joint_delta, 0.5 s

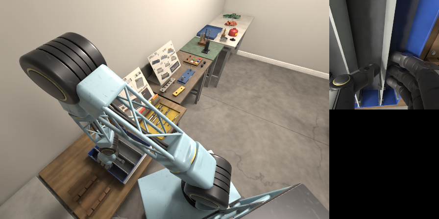R joints -47 44 -2 131 -27 -14 -54, 427 395 48, 15 26 -95, -61 78 12, 14, tips 0 -20 176, 30 18 178, 0 17 178, -30 17 179. Torso joints 596. Camera 11 176 942, 59 -23 -78, -36 -93 0

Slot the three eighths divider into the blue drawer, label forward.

R588402578519462590522520t500490500i500509500m500511500r500510500
